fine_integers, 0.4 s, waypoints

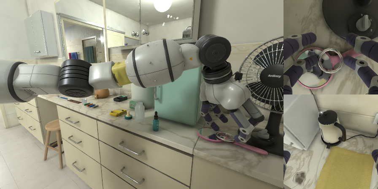R 385 -660 396, 80 -22 -55, -36 -92 -15, 202, tips 29 -117 235, 29 116 235, -29 116 235, -29 -116 235. L 1131 246 44, 48 12 -87, 24 -97 0, 64, tips 29 45 235, 29 -45 235, -29 -45 235, -29 45 235. Camera 691 -161 293, 17 96 -22, 98 -17 -1
38511,-66045,39627,26606,-6063,14654,20170,2948,-11660,23465,2948,11636,23472,-2948,11636,23472,-2948,-11637,23472,113102,24552,4445,-29555,-3603,-7795,6423,2943,4526,23460,2948,-4457,23460,-2948,-4456,23459,-2948,4460,23461

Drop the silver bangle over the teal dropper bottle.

38520,-66029,39634,26620,-6055,14671,20170,2948,-11659,23465,2948,11635,23473,-2948,11635,23473,-2948,-11634,23473,113285,24491,3792,-29562,-3496,-7968,6630,2943,4591,23378,2948,-4539,23484,-2948,-4538,23484,-2948,4544,23485
